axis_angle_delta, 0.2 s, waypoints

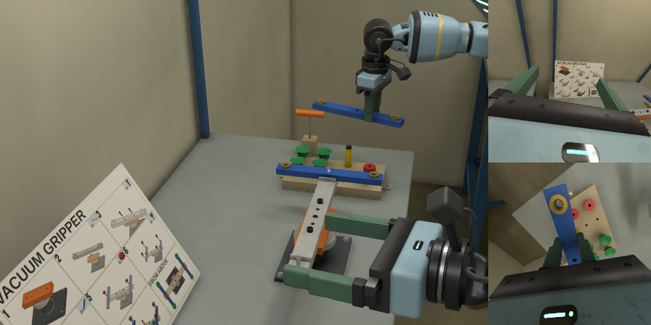R 512 -533 193, 1 -1 -100, 30 96 0, 30. L 472 370 437, 99 -15 -8, -16 -98 -9, 110. Base. Camera 373 870 825, 29 -83 -48, -95 -31 -5

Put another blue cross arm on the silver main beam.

right position: 0.7 10.7 0.0; rotation: 0.18 0.04 -0.98 1.9; gripper: 0.0
left position: 0.0 0.0 0.0
base: 0.0 0.0 0.0
